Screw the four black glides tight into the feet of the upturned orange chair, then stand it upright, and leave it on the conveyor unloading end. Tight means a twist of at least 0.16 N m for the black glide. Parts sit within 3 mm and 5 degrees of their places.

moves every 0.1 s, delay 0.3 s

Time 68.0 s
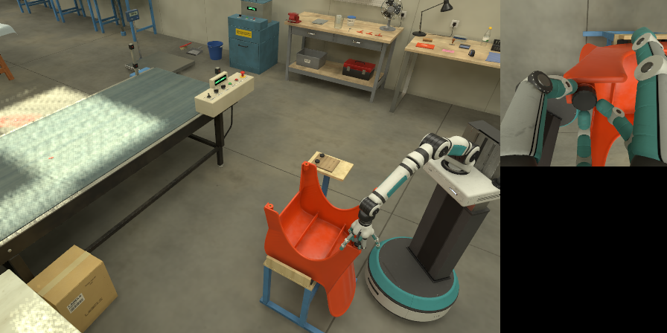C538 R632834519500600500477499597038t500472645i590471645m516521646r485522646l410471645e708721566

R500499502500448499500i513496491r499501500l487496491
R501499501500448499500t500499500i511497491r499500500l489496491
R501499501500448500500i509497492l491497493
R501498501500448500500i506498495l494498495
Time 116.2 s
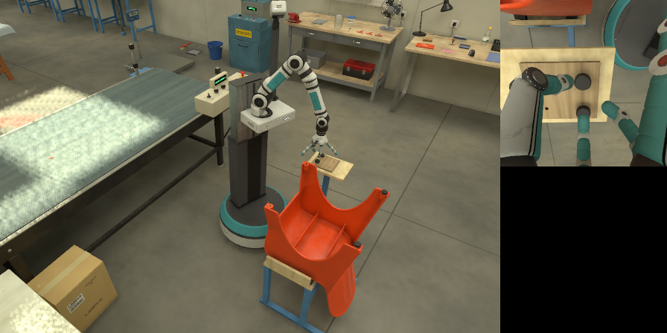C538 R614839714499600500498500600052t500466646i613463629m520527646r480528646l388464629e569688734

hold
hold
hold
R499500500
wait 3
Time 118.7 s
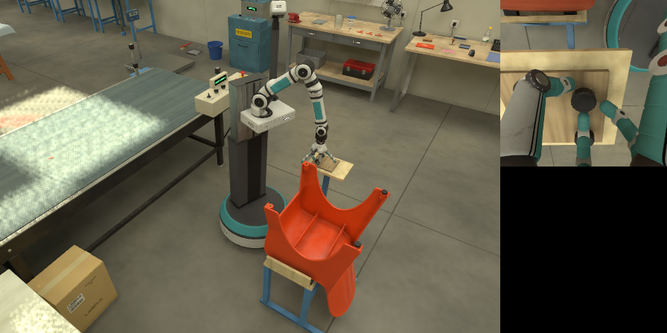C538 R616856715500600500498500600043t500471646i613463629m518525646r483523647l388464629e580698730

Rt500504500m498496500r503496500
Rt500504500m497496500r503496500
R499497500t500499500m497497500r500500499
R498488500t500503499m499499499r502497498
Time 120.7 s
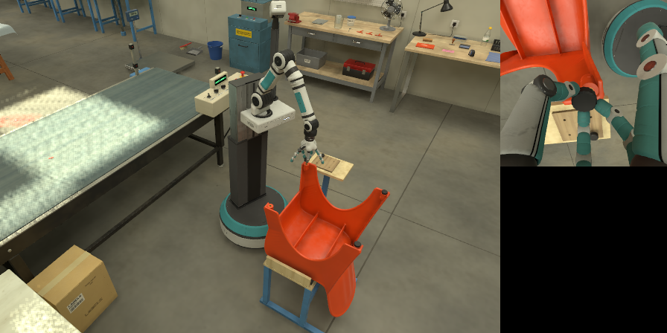C538 R586824673501600501514499599029t500478646i594469643m514519646r487518647l407470643e546681721

R467498456500503501500
R468497455
R468497455499502500500t500510495m495493497r506491495l500500499
R467497456t500512494m494492496r507490494
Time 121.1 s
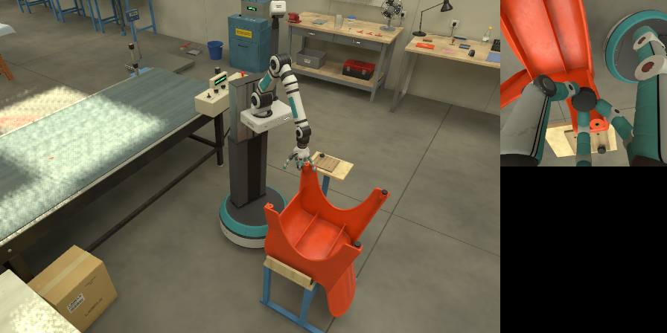C538 R572823654500600500519500598029t500478646i590471645m514519646r487518647l410471645e541684712

R467497456
R468497456r507489494
R468498456t500510495m495493496r506491495l501500501
R468498456500499501500t500508496m496495497r505492496
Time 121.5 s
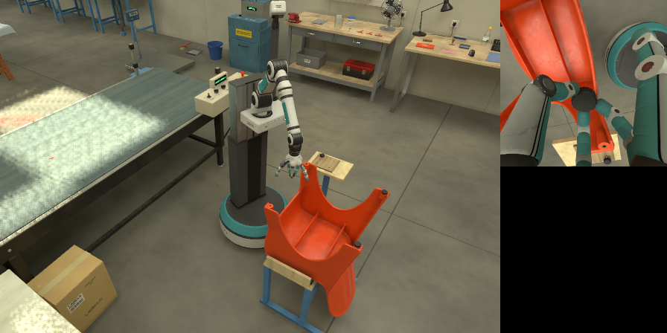C538 R559822634501600500522500598029t500478646i590471645m514518646r487518647l411471645e535689702

R468499456500498501500t500509496m495495497
R468501456499498500500
R468502457499498500500
R471503461499497500500
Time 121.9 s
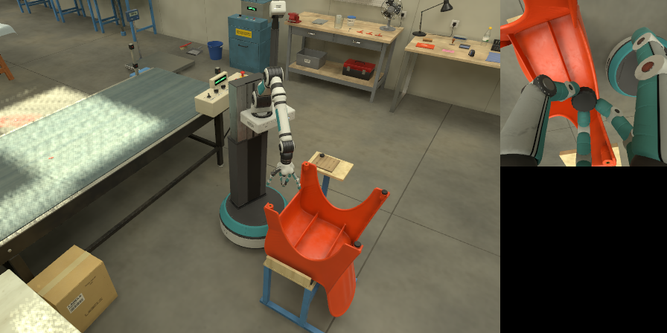C538 R545822615500600501521499598029t500478646i590471645m514518646r487518647l411471645e530697692

R475504466
R480503473499498500500t500511495m495493497r506491495
R485502480
R492500490m495493496
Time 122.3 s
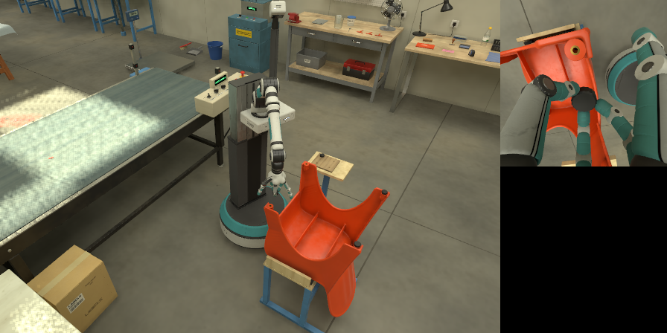C538 R532823596500600501517499599029t500478646i590471645m514519646r487518647l411471646e525708682

Rt500508496m495495497r505492496
hold
hold
Rt500509496m496495497
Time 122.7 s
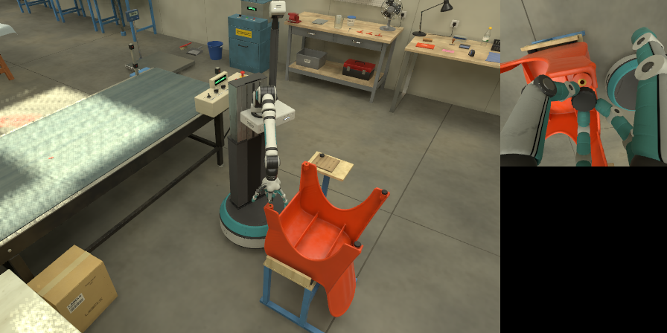C538 R527824589500600500515500599029t500478646i590471645m514518646r487518647l412471646e523713679

hold
R501499502
hold
hold
hold
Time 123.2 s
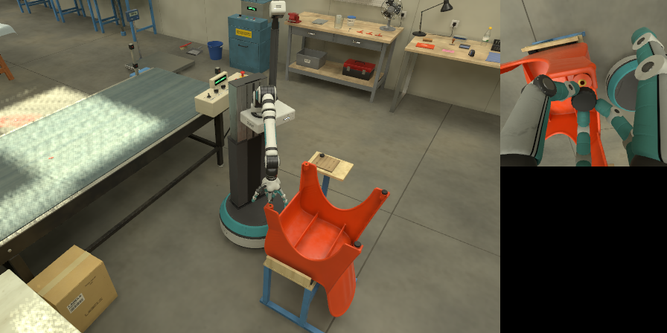C538 R527824589500600500516500599029t500478646i590471645m514519646r487518647l412471646e523713679

R500500501
R501502501
R501504501
R501505501500499500500
R501505501
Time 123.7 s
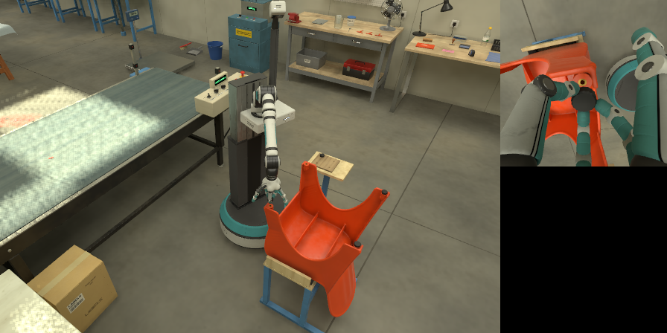C538 R527825589500600500516500599029t500478646i590471645m514519646r487518647l412471646e523713679

R501504500
R500504500
R500505501
R500505502
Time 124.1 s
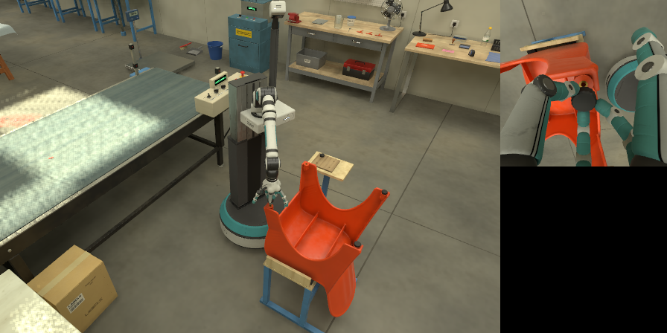C538 R528827589500600500515500599029t500478646i590471645m514519646r487518647l412471646e523714678

R500505501
R500505501
R500504501
R500504501
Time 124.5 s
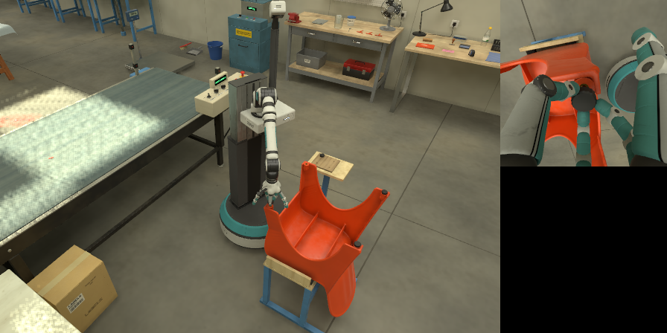C538 R528830589500600500515500599029t500478646i590471645m514519646r487518647l412471646e523716677

R500505502
R501505502
R501504502
R500504502
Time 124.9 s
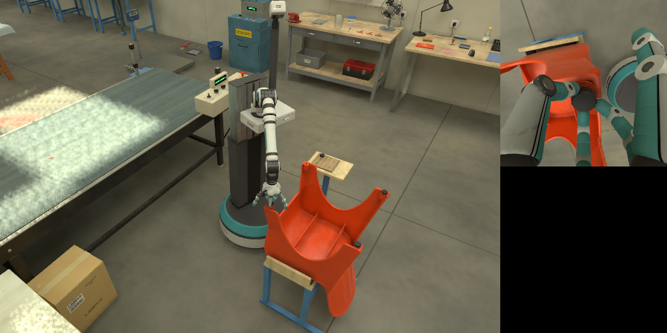C538 R528832589500600500515500599029t500477646i590471645m514518646r487518647l412471646e523717676

Rm495495497
hold
Rt500511495m494494497r506492495
Rt500512494m493493496r507491494
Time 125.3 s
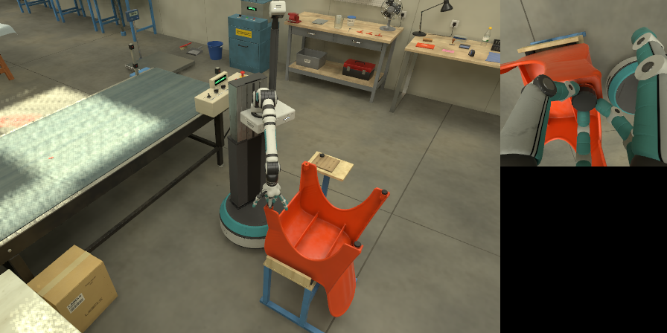C538 R528834589500600500515500599029t500477646i590471645m514518646r487517647l412471646e523718676

R501501502500505500500t500513494r507490494
R500501502500524500500m493492495
R500501502500543500500
R500501502501552500500
R500501502501553500500
R500501503500553500500
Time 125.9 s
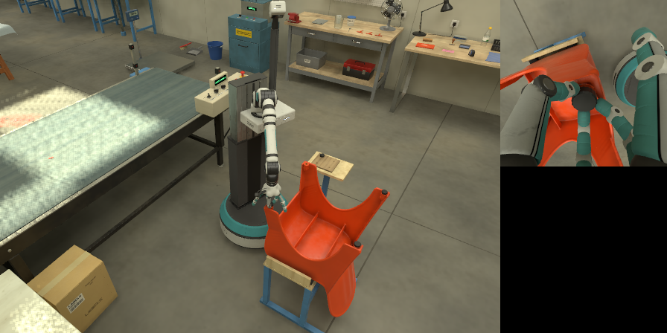C538 R528834589500600499546501589028t500478646i590471645m514518646r488517646l412471646e523718676

R500500503500554500500
R500501503500554500500
R500501503500553500500
R500500503500553499500
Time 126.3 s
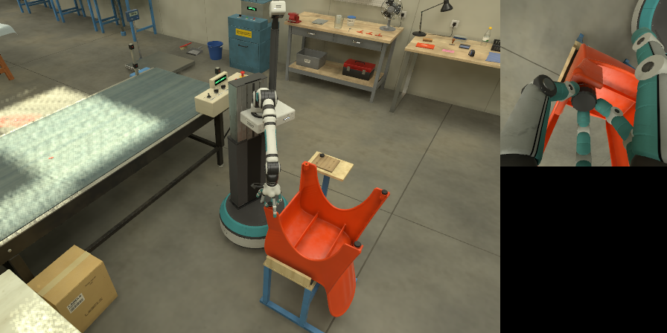C538 R528834588500600499595500530028t500478646i590471645m514518646r487517646l412471646e523718676

R500500503501554499500
R500501503501554500500
R501501503500553500500
R501500503500553500500
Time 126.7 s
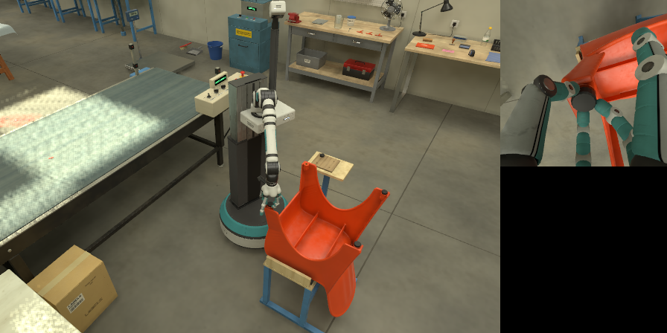C538 R527834589500600499593500463028t500478646i590471645m514518646r487517647l412471646e523718676

R501500502500554499500
R501501502500554499500r509490494
R501500502500553500500
R501500502500553500500
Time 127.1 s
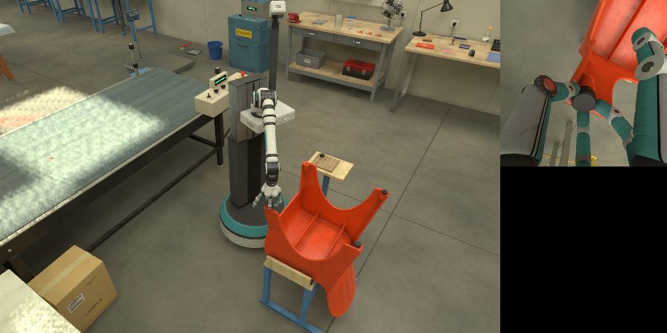C538 R527834589500600500529500404028t500478646i590471645m513519646r487517647l412471646e523718676

R501501502500554500500
R501500502500554500500
R501500501500553500500
R501501501500553500500
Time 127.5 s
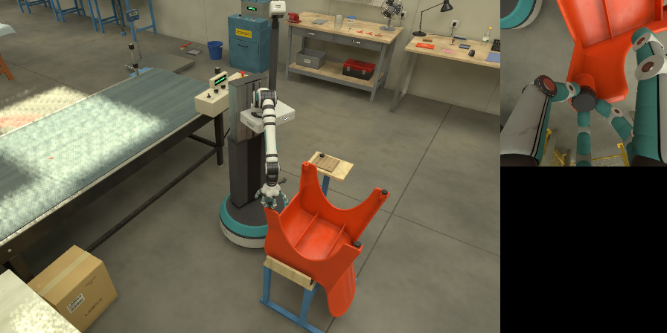C538 R527834589500600500453500412029t500479646i590471645m514519646r487518647l412471646e523718676

R501500501499554500500
R501500501499554500500
R500501501500553500500
R500501501500553500500
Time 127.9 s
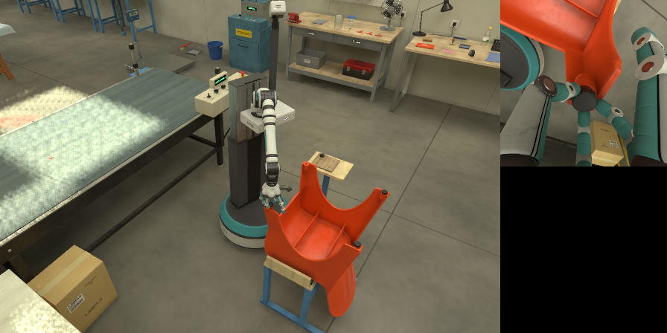C538 R527834589500600500404500471029t500479646i590471645m514519646r488518647l412471646e523718676

R500500501500553500500
R500500501500553500500
R499501501499554500500
R499501501499554500500
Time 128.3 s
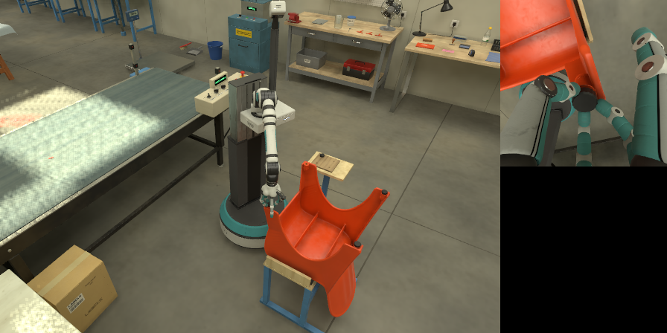C538 R528834589500600500412500548029t500479646i590471645m515519646r488518647l412471646e523719676

R499500502500548500500
R499500502500529500500
hold
R499500502500502500500
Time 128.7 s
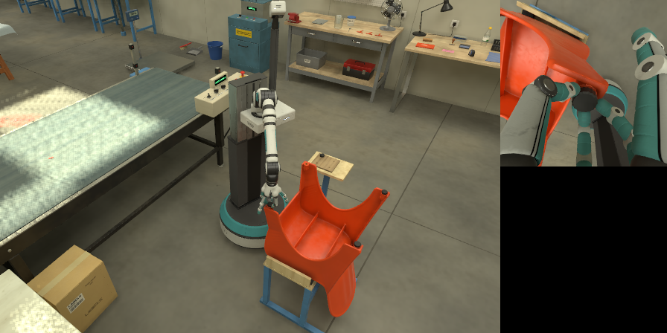C538 R528834589500600500469500595028t500478646i590471645m515519646r488518647l412471646e523718676

hold
Rm492493495r507489494
Rt500508496m494495497r505492496
R499501502501499500500t500502499m498498499r501498499
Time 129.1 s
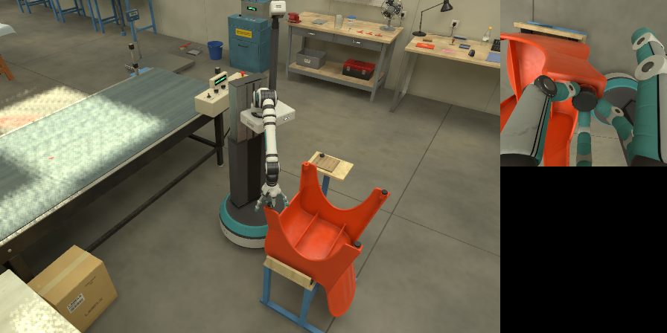C538 R528834589500600499478501598028t500478646i590471645m515519646r488518647l412471646e523718676

R499500502501496500500t500499500m501500500r500501500
R499499502500489500500m501501500
R499498501500480500500m501501500r500501500
R500498501500466500500t500500499m501501500r500501500
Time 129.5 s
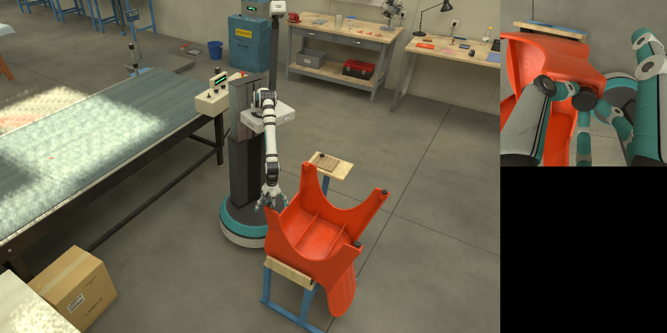C538 R528834589500600500476500597030t500477647i590471645m515519646r487518647l412471646e523718676

R500497501500454500500t500498499m502503500r498503499
R500497502499449500500t500495499i509497495m502504500r496505499l491497495
R500497501499448500500t500495500i513496492r497504500l487496492
R500498501500447500500t500497501i513496492m500501501l484495490
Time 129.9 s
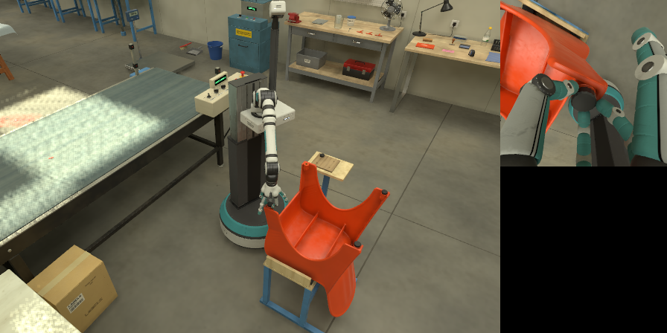C538 R528834589500600500434500575034t500475646i590471645m516520646r486520647l412471646e523718676

R500498501500447500500i513496491l487496491
R500499501500448500500i511497492l490497493
R500499501500448500500i508497493l492497494
R500499501500448500500
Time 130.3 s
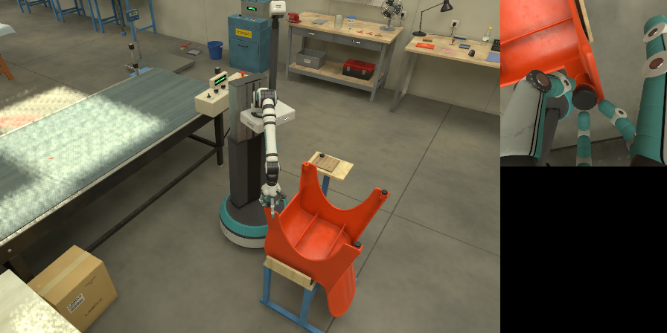C538 R528833589500600500400500506042t500470647i604466636m517523647r484524647l396466636e523718676

R500499501500448500500i502499498m500501500l498499498
R500499501500448500500i503499497l498500498
R500499502500448500500
R500498502500448500500
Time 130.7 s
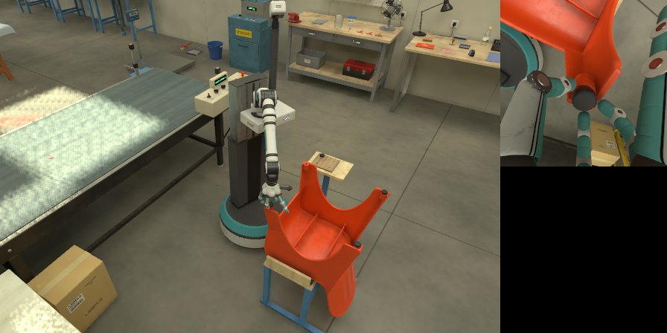C538 R528833589500600500424500434042t500471647i610464632m517523647r483524647l389464631e523718676

R500498501500448500500l497499497
R500499501500448500500
R500500501500448500500
R500499501500448500500
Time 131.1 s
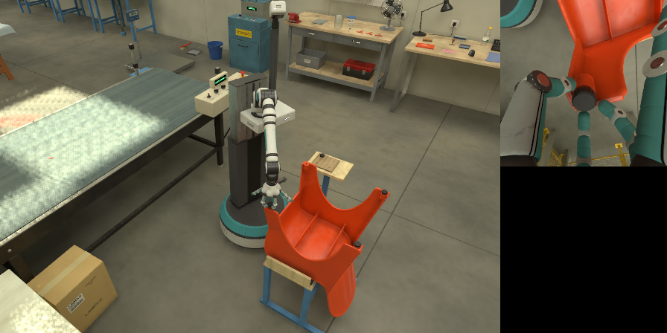C538 R528833589500600500493500400042t500471647i611464631m517524647r483524647l389464631e523718676

R500499501500448500500
R500499501500448500500
R500499502500448500500
R500499502500448500500
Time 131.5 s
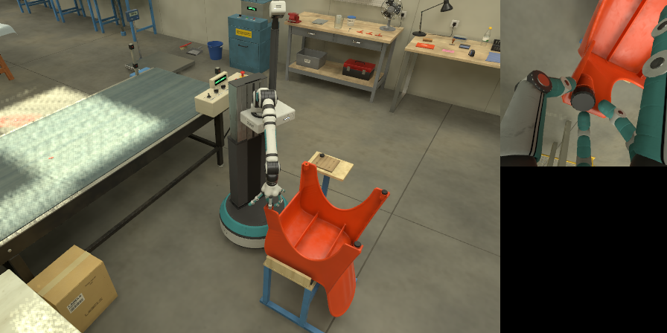C538 R528833589500600500565500424042t500471647i611464631m517524647r483524647l388464630e523718676

R500499501500448500500
R500500501500448500500
R500500501500448500500
R500499501499448500500
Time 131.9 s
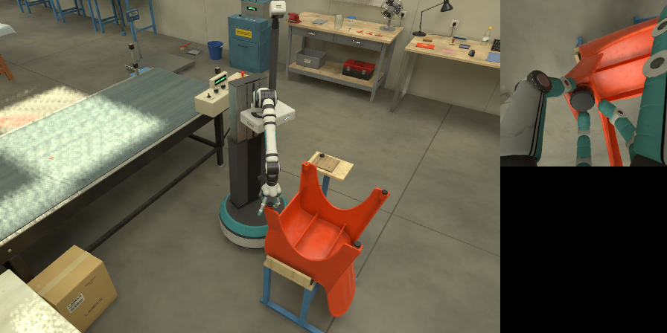C538 R528834589500600500600500492042t500471647i611464631m517524647r483524647l388464630e523718676

R500499501499447500500
R499499502500447500500
R499500502500448500500
R500499501500449500500
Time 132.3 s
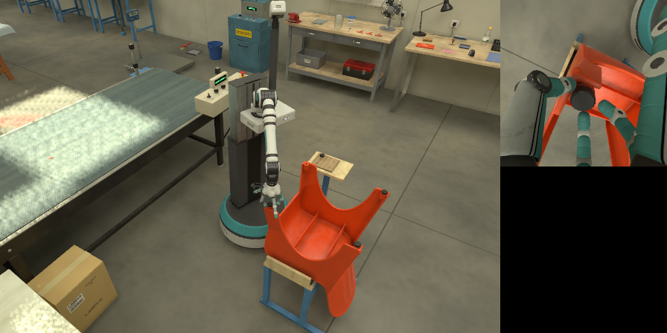C538 R528834589500600500576500565042t500471647i611464631m517524647r483524647l388464630e523718676

R500499501500464500500
R500499501500484500500
hold
hold
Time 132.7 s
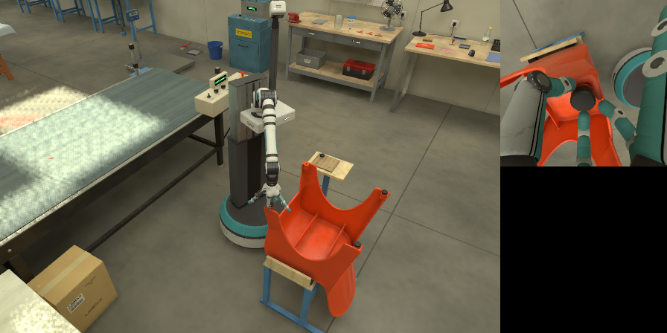C538 R528834589500600500518500598042t500471647i611464631m517524647r483524647l388464630e523718676

Rt500501500i502500498m499498500r500499500l499499499
R500498501500501500500t500505500m497496500r502496500
Rt500506500m497495500r503496500
R500499501500502500500t500506500i502499498m497495500r503496500l499500499
Rt500506500m497495500r503496500
